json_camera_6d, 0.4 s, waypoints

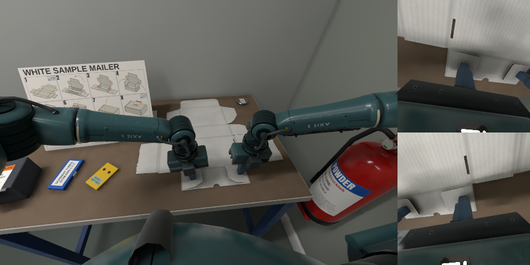R 143 129 567, -10 70 70, 99 -1 16, 0. L -20 142 550, 11 69 71, 99 -16 1, 0. Base. Head -11 45. Camera 1308, 0 -71 -70
{"right": {"position": [0.143, 0.129, 0.567], "rotation": [-0.119, -0.710, 0.694, 0.988, -0.014, 0.155], "gripper": 0.000}, "left": {"position": [-0.020, 0.142, 0.550], "rotation": [-0.120, -0.701, 0.703, 0.987, -0.164, 0.006], "gripper": 0.000}, "base": [0.000, 0.000, 0.000], "head": [-0.200, 0.780]}

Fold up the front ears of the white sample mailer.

{"right": {"position": [0.189, 0.085, 0.549], "rotation": [-0.119, -0.707, 0.697, 0.988, -0.013, 0.155], "gripper": 0.000}, "left": {"position": [-0.066, 0.116, 0.516], "rotation": [-0.124, -0.793, 0.597, 0.991, -0.129, 0.034], "gripper": 0.000}, "base": [0.000, 0.000, 0.000], "head": [-0.200, 0.780]}
